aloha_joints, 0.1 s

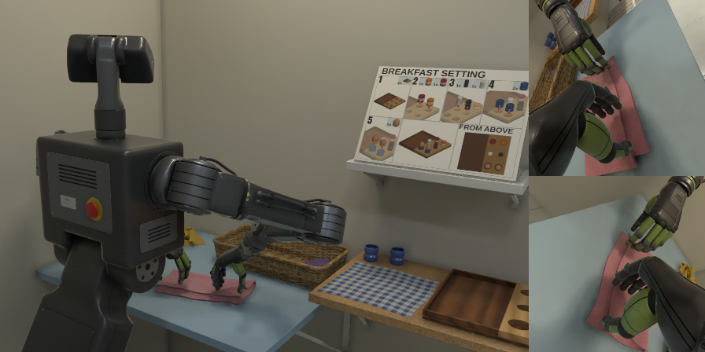R joints 67 34 -98 95 98 -41 -59, 402 -30 48, 9 5 -99, -25 97 3, 51, tips 14 14 124, 22 80 126, 4 79 125, -13 80 122, -28 81 109. L joints 85 55 -132 121 28 -19 34, 346 148 50, 9 1 -100, -37 93 -3, 52, tips 14 -13 124, 22 -80 126, 3 -80 126, -12 -80 121, -27 -81 109. Torso joints 474. Base. Camera -708 -872 707, 81 53 -23, 55 -83 2
[1.491, 0.960, -2.299, 2.115, 0.493, -0.329, 0.595, 0.54, 0.014, -0.013, 0.124, 0.022, -0.080, 0.126, 0.003, -0.080, 0.126, -0.012, -0.080, 0.121, -0.027, -0.081, 0.109, 1.166, 0.597, -1.707, 1.652, 1.716, -0.714, -1.029, 0.53, 0.014, 0.014, 0.124, 0.022, 0.080, 0.126, 0.004, 0.079, 0.125, -0.013, 0.080, 0.122, -0.028, 0.081, 0.109, 0.474, 0.000, 0.000, 0.000]

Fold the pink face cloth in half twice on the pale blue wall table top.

[1.471, 0.940, -2.308, 2.081, 0.483, -0.295, 0.595, 0.53, 0.015, -0.014, 0.124, 0.022, -0.080, 0.126, 0.003, -0.080, 0.125, -0.012, -0.080, 0.121, -0.027, -0.082, 0.109, 1.144, 0.580, -1.701, 1.614, 1.748, -0.736, -1.090, 0.53, 0.015, 0.014, 0.124, 0.021, 0.079, 0.125, 0.003, 0.080, 0.126, -0.013, 0.080, 0.122, -0.027, 0.082, 0.109, 0.474, 0.000, 0.000, 0.000]
